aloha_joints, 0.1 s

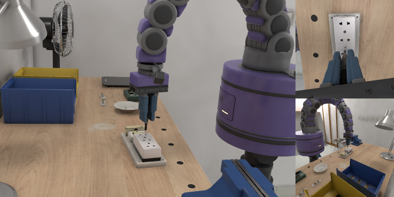R joints -9 13 -22 24 49 15 74, 475 219 120, 0 0 -100, 95 30 0, 14. Torso joints 200. Base. Camera 617 1091 443, -15 -94 -29, -99 14 6
[-0.163, 0.231, -0.383, 0.427, 0.863, 0.261, 1.292, 0.14, 0.200, 0.000, 0.000, 0.000]

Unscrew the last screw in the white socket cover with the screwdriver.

[-0.114, 0.227, -0.432, 0.417, 0.933, 0.277, 1.769, 0.04, 0.200, 0.000, 0.000, 0.000]
